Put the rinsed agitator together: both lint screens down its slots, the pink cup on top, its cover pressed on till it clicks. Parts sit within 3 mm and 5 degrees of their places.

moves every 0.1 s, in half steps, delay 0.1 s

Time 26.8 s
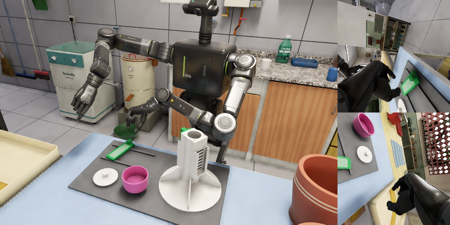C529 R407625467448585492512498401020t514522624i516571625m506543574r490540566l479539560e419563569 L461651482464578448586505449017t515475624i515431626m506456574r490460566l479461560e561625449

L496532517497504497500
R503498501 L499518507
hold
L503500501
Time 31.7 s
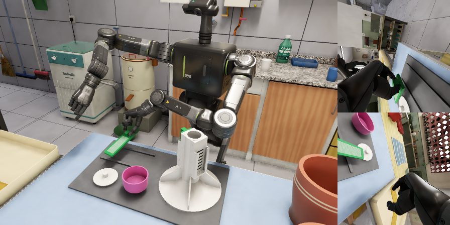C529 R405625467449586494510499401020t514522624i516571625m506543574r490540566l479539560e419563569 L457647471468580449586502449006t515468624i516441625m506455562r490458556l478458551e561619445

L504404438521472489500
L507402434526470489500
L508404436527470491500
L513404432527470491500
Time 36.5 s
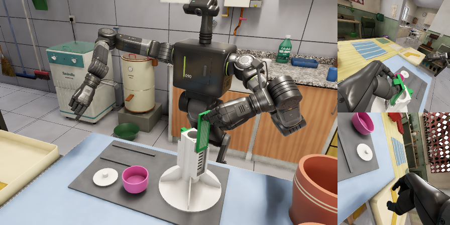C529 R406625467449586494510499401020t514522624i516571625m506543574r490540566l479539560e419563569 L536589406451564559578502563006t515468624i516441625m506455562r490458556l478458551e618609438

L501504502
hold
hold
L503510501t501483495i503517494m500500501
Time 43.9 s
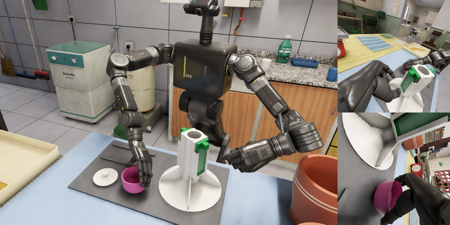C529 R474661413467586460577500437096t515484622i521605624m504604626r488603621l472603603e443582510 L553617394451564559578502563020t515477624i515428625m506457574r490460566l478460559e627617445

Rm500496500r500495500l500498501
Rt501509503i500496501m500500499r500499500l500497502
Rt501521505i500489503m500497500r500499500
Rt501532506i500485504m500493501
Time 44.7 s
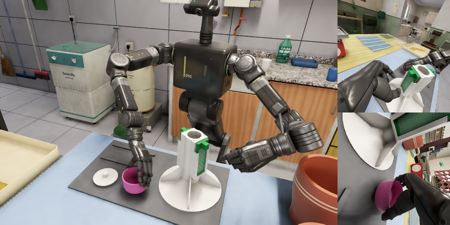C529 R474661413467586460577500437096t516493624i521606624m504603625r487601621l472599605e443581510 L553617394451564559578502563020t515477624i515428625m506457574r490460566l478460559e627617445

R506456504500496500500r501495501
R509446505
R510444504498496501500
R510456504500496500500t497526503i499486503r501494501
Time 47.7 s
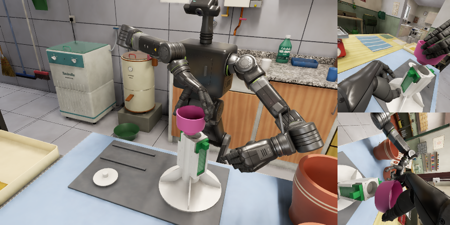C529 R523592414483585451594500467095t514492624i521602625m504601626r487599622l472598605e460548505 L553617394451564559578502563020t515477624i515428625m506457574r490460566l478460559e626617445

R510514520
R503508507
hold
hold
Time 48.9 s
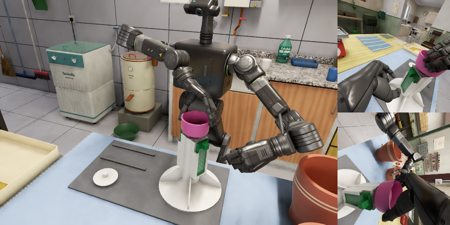C529 R528600419483586451594500467095t514492624i521602625m504601626r487599622l472598605e460549505 L553617394451564559578502563020t515477624i515428625m506457574r490460566l478460559e626617445

hold
hold
R497516503499500498500t501525504m500490500r501494501e502500499
R497528503498500496500
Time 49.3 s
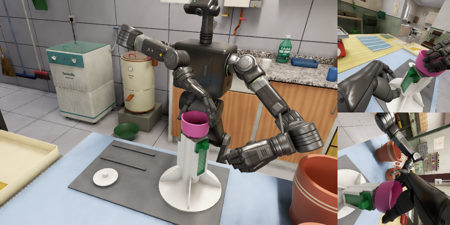C529 R528600419483585451594499467096t513489623i521603625m504600626r487598622l472598605e460549505 L553617394451564559578502563020t515477624i515428625m506457574r490460566l478460559e626617445

R497538503498500496500
R496546502500498496500t504532504i500487503m500494500r501497500
R496552500502498495500
R494554496502500495500
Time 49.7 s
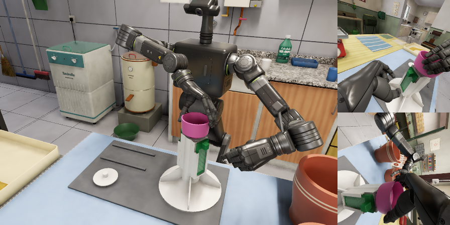C529 R528602420486585448594495467096t509490623i521602625m503600626r487598622l472598605e459549506 L553616395451564559578502563020t515477624i515428625m506457574r490460566l478460559e626617445

R495552493
R496548495501500497500r501497501
hold
R497540497
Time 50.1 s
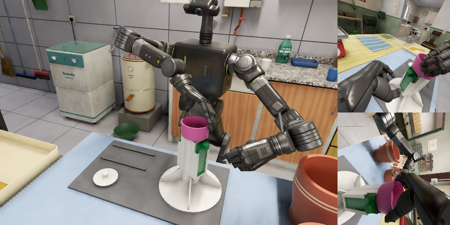C529 R528605420489584447594491467095t506493623i520603625m503601625r487600622l472598605e457551506 L553616395451564559578502563020t515477624i515428625m506457574r490460566l478460559e626617445

hold
hold
R493540494513498499500
R493542494516498498500
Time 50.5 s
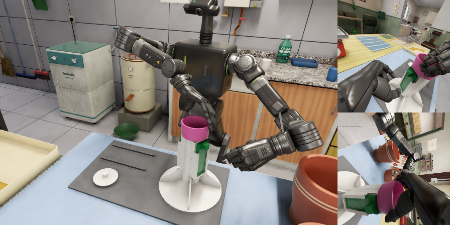C529 R528606420489584447594491467095t506493623i520603625m503602625r487601622l472598605e457551506 L553616395451564559578502563020t515477624i515428625m506457574r490460566l478460559e626617445

R494544496514498498500
R497544497
hold
R496544500
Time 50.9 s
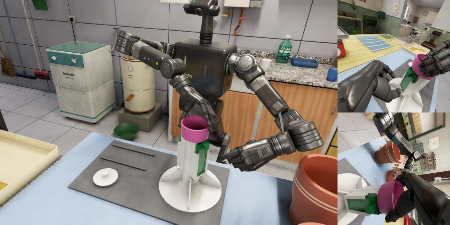C529 R528606419491587452594492467095t505493623i520604625m502602625r487601622l472598605e457554504 L553616395451564559578502563020t515477624i515428625m506457574r490460566l478460559e626617445

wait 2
R495530498
R495518498
R496506500e505500496
R496498500t506522504i500489503m501494501r501497501
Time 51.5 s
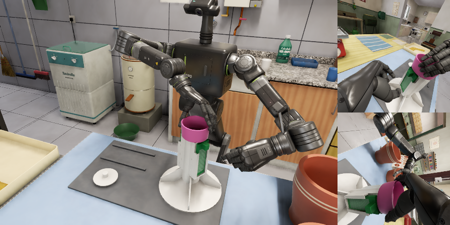C529 R528606419490588453594493467095t507493623i520604625m503602625r487601622l472598605e457555504 L553617395451564559578502563020t515477624i515428625m506457574r490460566l478460559e626617445

R496496502502500499500t500507502i499496501m500498500r500499500
Rt497500500i499500500m499500500r499501500
Rt496500500i498500500m499501500r499502500
R499498503t498501500i499501500m500502500r500502500l500502499
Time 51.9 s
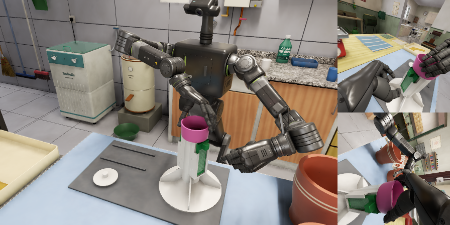C529 R528606419490588454594493467096t508488622i521606624m502603625r487602622l472598605e457554505 L553617394451564559578502563020t515477624i515428625m506457574r490460566l478460559e626617445

Rt499501500i499500500m500502500r500502500l500503498
Rt500497499i500502499m500505498r500505499l500506497
Rt504491496i500508495m501510495r500510496l500511493
Rt507485492i500512491m501513492r501509495l499515489
Rt506488492i500513490m501509495r501508495
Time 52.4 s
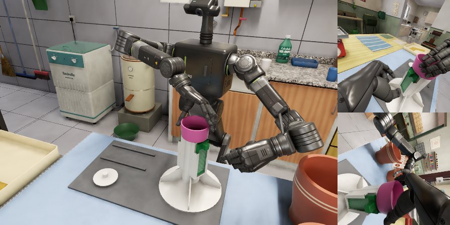C529 R528605419491588454594493467096t507486621i521609623m502607624r486607621l473602604e457554505 L553617394451564559578502563020t515477624i515428625m506457574r490460566l478460559e626617445

Rt505495497i500507494r501506496
Rt501500501i501500500l500503497
Rt501502501i500497503l499503497
Rt500502500i500497502
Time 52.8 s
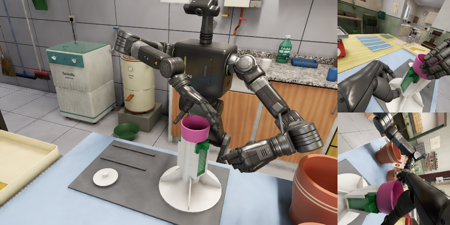C529 R528606419491588454594493467096t515474616i521621615m503618618r488618615l473612597e457554505 L553617394451564559578502563020t515477624i515428625m506457574r490460566l478460559e626617445

Ri500498501
R500490504
R500480506
R500466511
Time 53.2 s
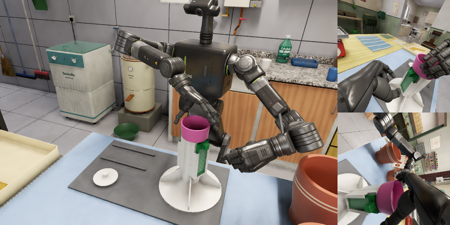C529 R528605419491588454594493467096t515476616i521618617m503618618r488618614l472612597e457554505 L553617394451564559578502563020t515477624i515428625m506457574r490460566l478460559e626617445

R501456513
R501454513
R500460511
R499474509e506484504
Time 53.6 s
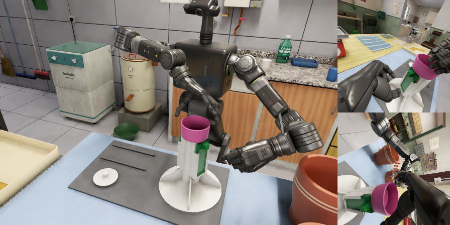C529 R528599420491588454594493467096t515476616i521618617m503618618r488618614l472612597e457551506 L553617394451564559578502563020t515477624i515428625m506457574r490460566l478460559e626617445

R500482506
R500490504
hold
hold
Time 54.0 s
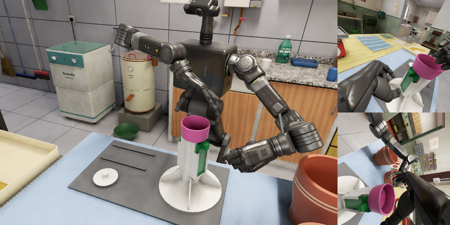C529 R528594421491588454594493467096t515476616i521618617m503618618r488618614l472612597e457548507 L553617394451564559578502563020t515477624i515428625m506457574r490460566l478460559e626617445

hold
Rm500499500
Rt500503502i498497503m500483503r500491503
Rt500507504i496493505m501447492r500458502l501481509
Rt502510506i495489506m502433469r501429477l504445504
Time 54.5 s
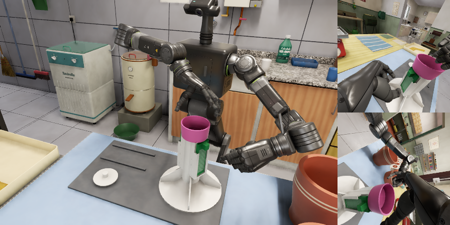C529 R528594421491588454594493467096t515477617i520617619m504606620r488611617l472612597e457548507 L553617394451564559578502563020t515477624i515428625m506457574r490460566l478460559e626617445

Rt501509505i496490504m502450456r502439456l507430477
Rt500506503i498494502m502479471r502468457l505453456
Rm501495489l502483463
Rm500499494r501499493l500498485
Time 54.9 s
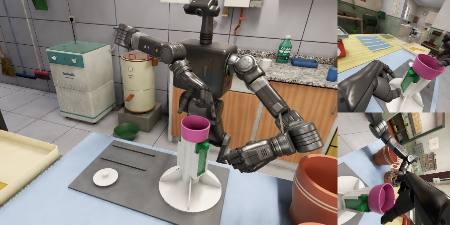C529 R528594421491588454594493467073t516487623i515605624m506544580r490540574l479539570e457548507 L553617394451564559578502563020t515477624i515428625m506457574r490460566l478460559e626617445

Rr500500494l501500494
hold
Rr500500498
Rr500500499l500500499
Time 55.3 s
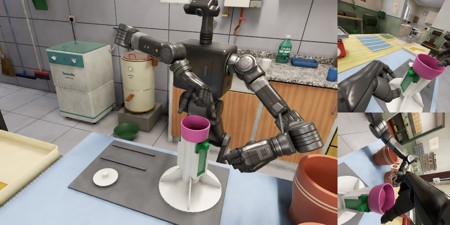C529 R528594421491588454594493467072t516488623i515605624m506544575r490540567l479539560e457548507 L553617394451564559578502563020t515477624i515428625m506457574r490460566l478460559e626617445

hold
R495496504t500505501i500489502
R485488506t500510502i500483502
R465482510498502501500t500511501i500484501
R439476514499504503500t500513500i500488500
R416480517497504503500t500510500i500489500
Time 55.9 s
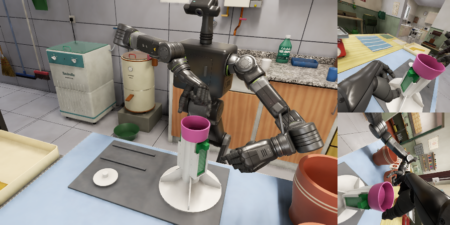C529 R525592422490588454594493467055t516497625i515589626m506544575r490540566l479539559e455548509 L553617394451564559578502563020t515477624i515428625m506457574r490460566l478460559e626617445

R402490519495504504500t499511500i500488500e447504544
R394508520495506504500t500511500i500489500e445510549
R395522519495508504500t500510500i500495500e446518548
R399540518496506506500t500509500i500497500e449532543
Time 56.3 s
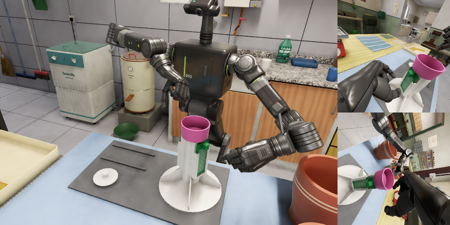C529 R509590424487587452593494464036t515509625i515577626m506544574r490540566l479539559e444549518 L553617394451564559578502563020t515477624i515428625m506457574r490460566l478460559e626617445

R405548517496506506500t500500499i500496500e454532541
R409560516495506504500t500508498i501487497m500500498r500501498l500500499e458536539
R414568516495506504500t500503500i500499500m501500500r500500499l500501500
R417572515495508504500t500504500m500500501l500500501
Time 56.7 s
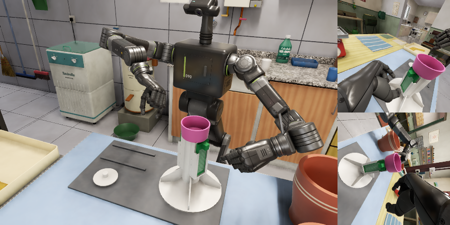C529 R488599427482585450592496460025t515517624i516571626m506544574r490540566l479539559e434556527 L553617394451564559578502563020t515477624i515428625m506457574r490460566l478460559e626617445

R422578515496508506500t500507499i500496499m500500499l501500500
R427580513496506506500t500501500i499502500m500500501r500500501e478538524
R431584511495506504500
R435586510495506504500m500500501
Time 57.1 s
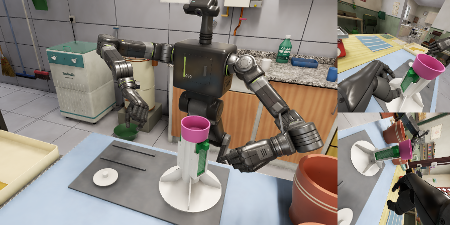C529 R470616430476582448589498455015t515525623i516566624m506543573r490540566l479539559e427565533 L553617394451564559578502563020t515477624i515428625m506457574r490460566l478460559e626617445

R437592511495508504500
R439592510495508504500l500500501e488548514
R445592508495506504500e493546509
R446592505496506506500e497544503
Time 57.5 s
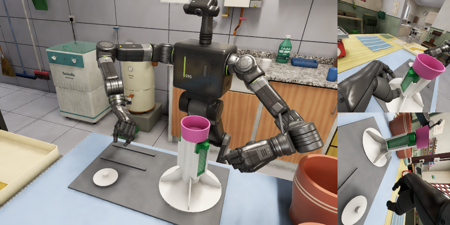C529 R457635431471580447587499451020t515522624i515571625m506544575r490540566l479539559e424575537 L553617394451564559578502563020t515477624i515428625m506457574r490460566l478460559e626617445

R454588504495506504500
R462576503497504503500
R470562501497504503500
R480546498
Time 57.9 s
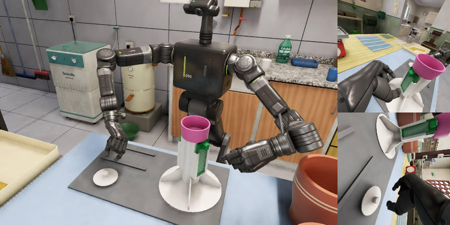C529 R448651431467578446585500448020t515522624i515571625m506544575r490540567l479539560e424585538 L553617394451564559578502563020t515477624i515428625m506457574r490460566l478460559e627617445

R486532497
R492518497
hold
hold
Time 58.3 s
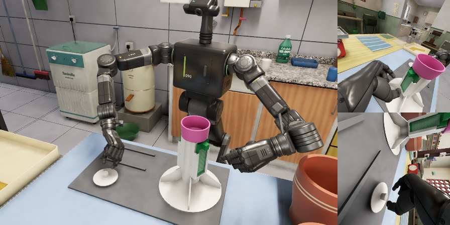C529 R444661430466577446585500447020t515522624i515571625m506544575r490540567l479539560e424591537 L553617394451564559578502563020t515477624i515428625m506457574r490460566l478460559e627617445

hold
hold
R498504501
R494512496
R492522490
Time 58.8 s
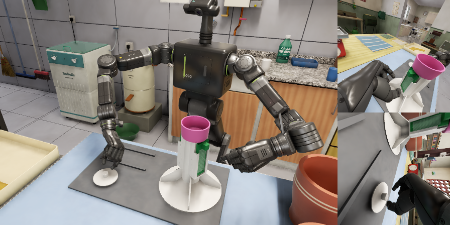C529 R443661430465577446585501447020t515522624i515571625m506544575r490540567l479539560e425591537 L553617394451564559578502563020t515477624i515428625m506457574r490460566l478460559e627617445

R490528487
R492530486
R491524489t500502500i500498500
R493516494t500504500i500495500
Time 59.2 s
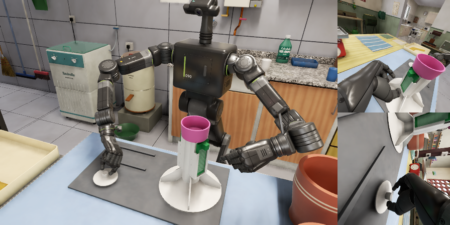C529 R442667427466577446585501447020t515522624i515571625m506544575r490540567l479539560e427598535 L553617394451564559578502563020t515477624i515428625m506457574r490460566l478460559e626617445

R496510500
R498502501t500503500i500495500
Rt500503500i500495500
Rt500503500i500495500
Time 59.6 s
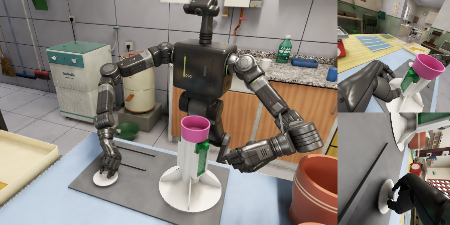C529 R441670426466577446585501447014t515526624i515567625m506543574r490540567l479539560e428601534 L553617394451564559578502563020t515477624i515428625m506457574r490460566l478460559e627617445

Rt500503500i501495500
Rt500499500i500498500
R499500503t500506499i501493498m500500499r500500499l500500499
Rt501513496i502486495m500500497r500500497l500500497
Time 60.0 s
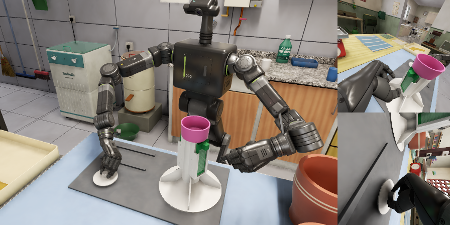C529 R441670426466577446585500447011t515527624i515563626m506543574r490540566l479539560e428601534 L553617394451564559578502563020t515477624i515428625m506457574r490460566l478460559e627617445

Rt501520494i503482493
R499494503t502519494i503482493m500500497r500500497l501500497
R501488502t501520494i503481493m500500497r500500497l501501497
R503474503t502520494m500500497r500500497e494474500
